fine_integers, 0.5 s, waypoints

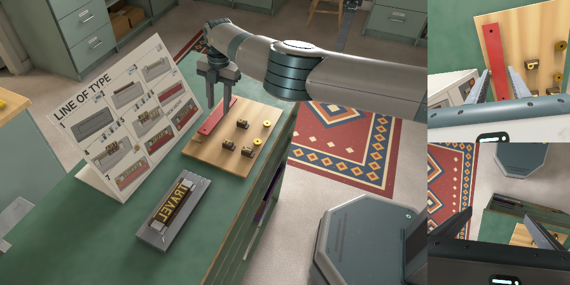R 425 -176 1095, 0 0 -100, 0 100 0, 128. L 743 56 903, 0 5 -100, -99 14 0, 46. Camera 450 789 1604, 27 -62 -74, -93 -37 -3
42486,-17551,109470,-11,-31400,8,12800,74276,5612,90305,-20365,23468,522,4616

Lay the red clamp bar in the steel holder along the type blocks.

42489,-17574,109466,-4,-31410,20,12800,74419,5625,88234,-20434,23157,754,4616
